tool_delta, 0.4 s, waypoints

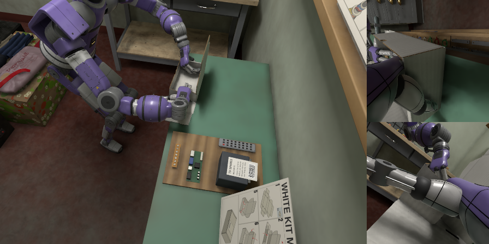R 44 927 816, 10 89 45, 16 -46 87, 90, tips 122 2 32, 21 106 124, 4 107 126, -13 107 121. L 118 887 990, 79 60 -13, 40 -35 85, 9, tips 15 -30 126, 21 -56 125, 4 -53 124, -12 -51 121. Base. Camera 1674, 4 81 58, 100 -5 0

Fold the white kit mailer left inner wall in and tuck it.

R498498503501501501498t500499499i500502499m500497501r500500500 L516497514501493502491t500487497i500502500m501501500r500500500 B500500500
